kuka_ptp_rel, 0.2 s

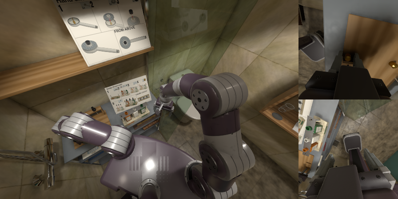R joints -40 25 9 109 0 37 40, 345 56 354, 0 0 -100, 0 -100 0, 94. L joints 95 70 42 41 0 26 46, 21 627 26, 0 1 -100, 62 79 1, 36. Torso joints 911. Base. Camera 9 30 956, 54 20 -81, 35 -94 0

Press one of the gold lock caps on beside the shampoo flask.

R: PTP_REL {A1 -0.03, A2 0.04, A3 -0.02, A4 -0.06, A5 -0.02, A6 0.05, A7 0.05}
L: PTP_REL {A1 -0.09, A2 0.17, A3 -0.25, A4 -0.15, A5 -0.06, A6 0.41, A7 0.14}
L: GRIP(0.0)
